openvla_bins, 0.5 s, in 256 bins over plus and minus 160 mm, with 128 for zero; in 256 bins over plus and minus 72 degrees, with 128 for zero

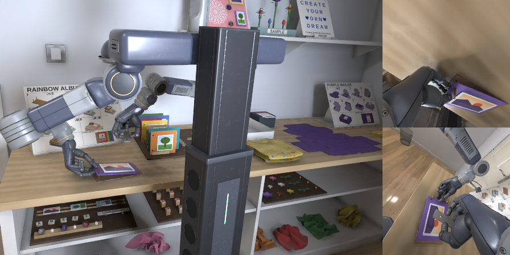R -244 44 1185, -4 96 28, -98 3 -22, 9, tips 17 30 107, 18 63 108, 6 44 66, -10 41 58, -22 41 53. L -366 152 1181, 89 43 17, 43 -90 7, 1, tips 14 -38 125, 25 -52 126, 6 -57 126, -10 -43 56, -22 -42 50. Base. Camera 556, 6 -95 -30

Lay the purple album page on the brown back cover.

60 161 99 127 105 118 0 128 128 128 128 128 128 128 128 128 128 128 128 128 128 128 103 125 117 128 128 128 30 128 131 128 127 122 128 128 127 127 128 130 134 128 130 133 128 128 128
